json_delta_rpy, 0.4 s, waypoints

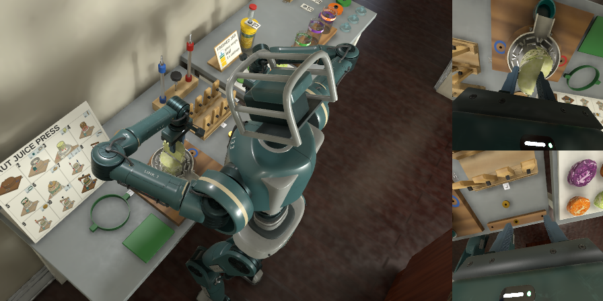R 289 -357 202, -1 -1 -100, -1 -100 1, 64. L 359 17 188, 1 0 -100, 1 100 0, 36. Base. Camera -175 659 1395, 26 -50 -82, -80 -59 11

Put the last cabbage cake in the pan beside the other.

{"right": {"position": {"x": -0.1, "y": 0.4, "z": 0.3}}, "left": {"position": {"x": 2.3, "y": -3.2, "z": -27.9}, "rotation": {"roll": -0.3, "pitch": -0.3, "yaw": -0.1}, "grip": 0.32}, "base": {"forward": -0.1, "left": 0.0, "turn_left": 0.0}}
